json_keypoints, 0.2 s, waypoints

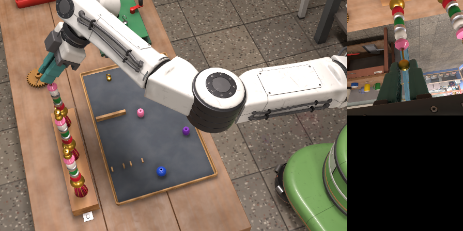R 933 -389 242, 63 -11 -77, 17 99 0, 17. Base. Camera 996 369 1095, -26 -50 -83, -89 46 0
{"arm": {"points": [856.7, -376.2, 334.2, 929.6, -407.7, 242.3, 935.8, -371.2, 242.2]}, "base": [0.0, 0.0, 0.000]}

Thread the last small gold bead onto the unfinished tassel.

{"arm": {"points": [857.0, -376.3, 320.8, 930.1, -406.3, 228.9, 935.8, -372.7, 228.8]}, "base": [-0.1, 0.0, 0.000]}
